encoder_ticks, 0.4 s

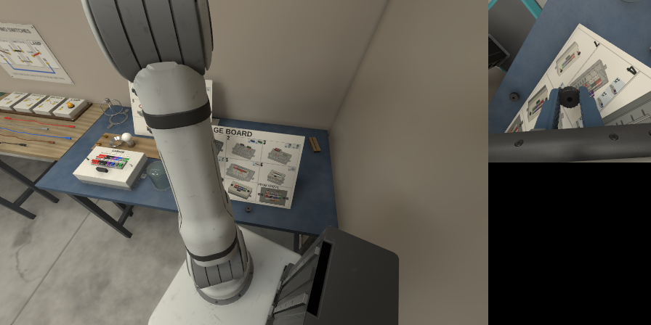R joints 50 10 136 -1 34 -106, 280 -267 184, -1 0 -100, 84 -55 0, 24. Torso joints 535. Base. Head -64 51. Camera -43 82 760, 27 -56 -78, -90 -44 0
2619,2162,3592,2038,2439,840,24,535,0,0,2048,1320,2633

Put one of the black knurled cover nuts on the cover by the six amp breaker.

2458,2249,3484,2047,2459,670,13,535,0,0,2048,1321,2633
